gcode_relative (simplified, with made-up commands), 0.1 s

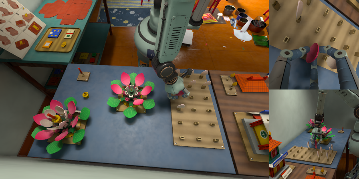R 357 106 61, 0 50 -86, 100 0 0, 25, tips 0 -21 146, 18 10 147, -18 10 147. Base. Camera 687 -99 652, -50 -5 -86, -7 100 -1

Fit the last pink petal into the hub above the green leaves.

G91 G1 X0.0 Y0.0 Z0.0 A0.0 B0.0 C0.0 S18.9
M100 (thumb) 0.0 4.9 0.1
M100 (index) -4.1 -2.0 0.0
M100 (middle) 5.1 -3.0 0.0
